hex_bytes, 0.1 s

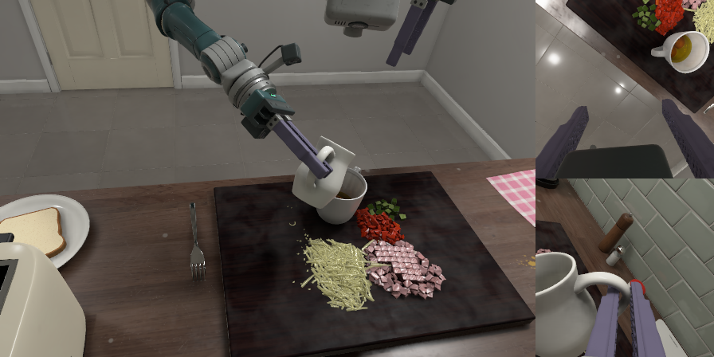R 99 347 393, 65 33 -68, -48 -52 -71, 11. L 258 280 641, -16 99 -3, -56 -11 -82, 80. Camera 578, 5 69 73, 100 -7 0

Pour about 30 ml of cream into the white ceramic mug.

800800800800800800FFD800800800800800800000
